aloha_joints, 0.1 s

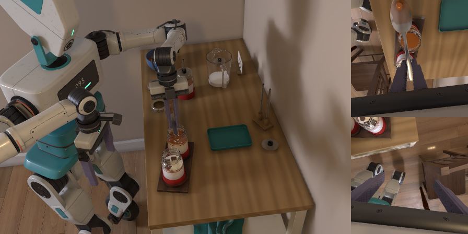R joints 130 50 -105 122 -60 90 -122, 340 -189 262, 0 0 -100, 21 -98 0, 128. L joints 89 40 -73 112 -88 94 18, 435 108 206, 13 -17 -98, 82 58 1, 13. Torso joints 349. Base. Camera 958 -762 1163, -37 64 -67, 89 44 -8
[1.559, 0.692, -1.273, 1.963, -1.542, 1.636, 0.316, 0.10, 2.271, 0.866, -1.837, 2.136, -1.047, 1.575, -2.137, 1.00, 0.349, 0.000, 0.000, 0.000]

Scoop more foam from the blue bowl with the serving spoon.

[1.537, 0.865, -1.234, 2.081, -1.493, 1.650, 0.264, 0.00, 2.271, 0.864, -1.837, 2.136, -1.047, 1.576, -2.136, 1.00, 0.349, 0.000, 0.000, 0.000]
